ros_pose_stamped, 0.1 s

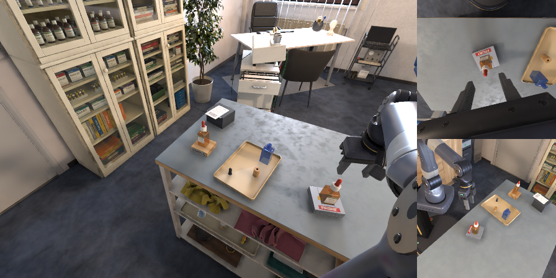R 391 -209 252, 20 -13 -97, 19 98 -9, 50. Base. Camera 24 159 666, 75 5 -66, 7 -100 0
pose: {position: {x: 0.3910, y: -0.2092, z: 0.2518}, orientation: {x: 0.089, y: 0.989, z: -0.057, w: 0.108}}
gripper: {position: 0.0497}
base: {forward: 0.0000, left: 0.0000, turn_left: 0.000}

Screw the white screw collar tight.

finished: true
